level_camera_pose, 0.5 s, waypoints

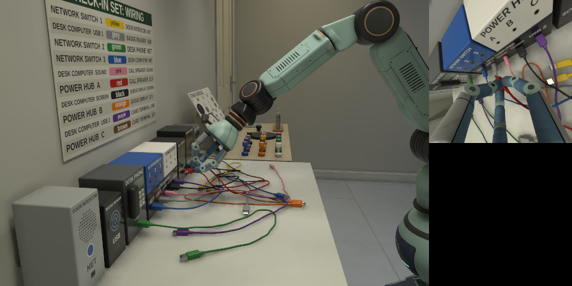R -55 271 918, -67 72 -17, 67 69 26, 4, tips 0 -5 145, 12 4 147, -11 5 147. Base. Camera 381, 0 22 98, 100 1 0
R486568479433572483567569526004t500500500i500500500m500500500 B500500500

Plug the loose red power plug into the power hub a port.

R482567485422562510562578496000t500510494i482492490m518492489
